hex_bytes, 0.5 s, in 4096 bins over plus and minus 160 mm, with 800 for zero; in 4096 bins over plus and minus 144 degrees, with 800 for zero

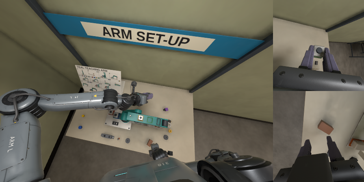R 133 829 -162, 0 100 0, -19 0 98, 45. L 83 581 195, 68 63 39, 73 -55 -40, 27. Base. Camera 1704, 0 93 36, 100 0 0

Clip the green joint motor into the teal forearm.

8008008008008008008534D2A446E4750764A24D6A800800800
